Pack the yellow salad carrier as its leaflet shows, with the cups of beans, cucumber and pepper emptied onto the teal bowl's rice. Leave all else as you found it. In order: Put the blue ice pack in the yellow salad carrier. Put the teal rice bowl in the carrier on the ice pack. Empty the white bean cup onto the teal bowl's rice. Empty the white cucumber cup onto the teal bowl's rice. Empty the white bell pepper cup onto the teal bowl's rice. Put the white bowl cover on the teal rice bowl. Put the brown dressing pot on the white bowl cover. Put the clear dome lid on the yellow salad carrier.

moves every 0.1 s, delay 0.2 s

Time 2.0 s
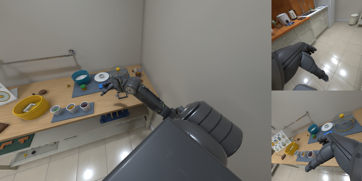C548 R452599338412537471480526594081t513490603i518589604m503590605r489588603l476588586e553617301 L385608226461591515524495597081t513510603i518411604m503411605r489410602l476412586e393508203 E460549

Rr502469458l504459461
Rr501491473l502483463
Rl501498482
hold
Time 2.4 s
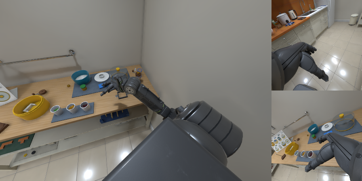C548 R452599338412537471480526594081t513490603i520589604m505590605r491533563l482532562e553617301 L385608226461591515524495597081t513510603i518411604m503411605r489410602l476412586e393508203 E460549

R501499499r500501497l500501498 L501498499
R501493499r500501497l500501497e500494500 L501493499e500494500
R501484499e500485500 L501484499e500485501
R501475499e499477501 L501476499e500477500
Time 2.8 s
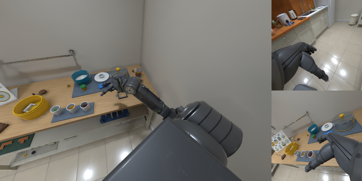C548 R452599338412537471480526594081t513489603i520589604m505590605r491534557l482533552e553617301 L385608226461591515524495597081t513510603i518411604m503411605r489410602l476412586e393508203 E460549

R501470499r500500499e498474502 L501471499e501473499
R501470499e498474502 L501470499e501472498
R501473499e499474501 L500473500e500474500
R501481500e501477498 L500481500e498480504
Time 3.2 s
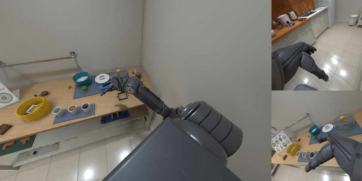C548 R452598338412537471480526594081t513489603i520589604m505590605r491534556l482533550e553616301 L385607226461591515524495597081t513510603i518411604m503411605r489410602l476412586e394506202 E460549

hold
hold
hold
hold
